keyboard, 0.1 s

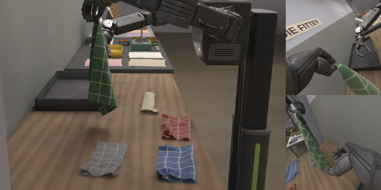R -160 304 1676, 43 57 -70, -85 -1 -53, 34, tips 13 16 104, 17 63 105, 3 63 105, -11 64 103, -23 65 92. L -173 137 1463, -25 90 34, 54 43 -72, 0, tips 13 -39 101, 18 -47 105, 3 -47 104, -11 -43 102, -24 -45 92. Base. Camera 570, 0 27 96, 100 -1 0

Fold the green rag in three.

-
